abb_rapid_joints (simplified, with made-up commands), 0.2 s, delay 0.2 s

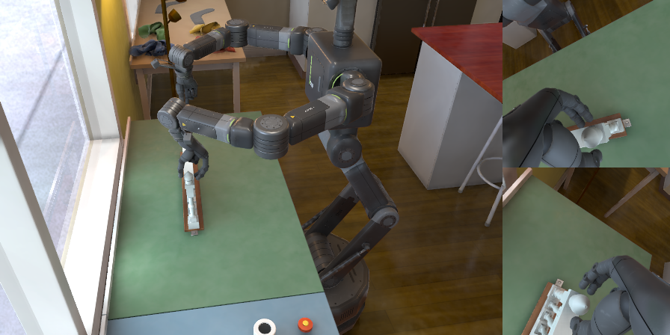R joints 89 35 -90 79 80 -102 142, 534 -221 1031, 5 37 -93, -14 -92 -37, 40, tips 15 19 124, 24 74 125, 7 74 125, -10 41 60, -22 39 55. L joints 87 31 -86 67 99 -101 -126, 531 223 1029, 35 11 -93, 89 27 37, 40, tips 15 -19 124, 23 -74 125, 6 -74 125, -10 -41 61, -22 -40 56. Torso joints 377. Base. Camera 513 1375 1893, -12 -80 -59, -99 15 0
T_ROB_R: MoveAbsJ [89.2,34.7,-89.7,79.4,80.1,-101.7,142.4], v10, fine, tool0;
T_ROB_R: g_MoveTo 39.9;
T_ROB_R: Set_thumb [15.0,19.3,123.8];
T_ROB_R: Set_index [24.1,74.4,125.5];
T_ROB_R: Set_middle [6.8,74.0,125.0];
T_ROB_R: Set_ring [-9.9,41.0,60.3];
T_ROB_R: Set_little [-21.8,39.4,55.1];
T_ROB_L: MoveAbsJ [87.2,31.3,-86.1,67.2,99.0,-100.5,-126.1], v10, fine, tool0;
T_ROB_L: g_MoveTo 39.6;
T_ROB_L: Set_thumb [14.5,-19.3,124.3];
T_ROB_L: Set_index [23.4,-74.2,125.2];
T_ROB_L: Set_middle [5.7,-73.7,125.2];
T_ROB_L: Set_ring [-10.0,-40.6,60.9];
T_ROB_L: Set_little [-21.9,-40.0,55.7];
Set_torso [377.0];
Set_base [0.0,0.0,0.0];

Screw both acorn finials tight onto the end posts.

T_ROB_R: MoveAbsJ [89.5,36.3,-90.2,81.5,76.6,-97.2,120.1], v50, fine, tool0;
T_ROB_R: g_MoveTo 40.5;
T_ROB_R: Set_thumb [15.0,19.1,124.8];
T_ROB_R: Set_index [24.1,74.3,125.7];
T_ROB_R: Set_middle [6.7,74.2,124.9];
T_ROB_R: Set_ring [-9.8,38.8,65.0];
T_ROB_R: Set_little [-20.8,38.4,58.1];
T_ROB_L: MoveAbsJ [86.2,31.9,-83.9,66.4,100.2,-96.6,-104.8], v50, fine, tool0;
T_ROB_L: g_MoveTo 40.3;
T_ROB_L: Set_thumb [14.7,-18.2,124.3];
T_ROB_L: Set_index [23.3,-74.5,125.1];
T_ROB_L: Set_middle [6.7,-74.4,124.8];
T_ROB_L: Set_ring [-10.0,-39.3,65.5];
T_ROB_L: Set_little [-21.4,-39.1,59.3];
Set_base [0.0,-0.1,0.0];
